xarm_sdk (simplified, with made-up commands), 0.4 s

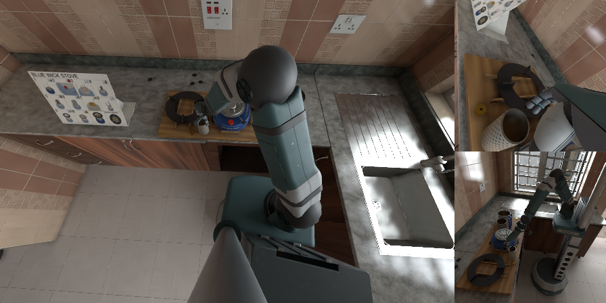R 441 411 151, 0 0 -100, 70 71 0, 74, tips 15 2 124, 24 91 126, 7 91 125. Base. Head 12 67. Camera -3 184 832, 38 8 -92, 20 -98 0
arm.set_servo_cartesian([440.7, 411.4, 150.8, 179.9, -0.2, 135.5])
arm.set_gripper_position(655)
arm.move_thumb(14.9, 2.1, 123.9)
arm.move_index(23.8, 90.9, 125.6)
arm.move_middle(6.5, 91.1, 125.5)
base.move(0.0, 0.0, 0.0)
head.move(11.7, 67.1)

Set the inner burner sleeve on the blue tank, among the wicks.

arm.set_servo_cartesian([437.1, 420.1, 121.5, 180.0, -0.1, 136.2])
arm.set_gripper_position(659)
arm.move_thumb(14.8, 1.2, 124.5)
arm.move_index(23.8, 91.1, 125.6)
arm.move_middle(6.5, 91.0, 125.4)
base.move(0.1, 0.0, 0.0)
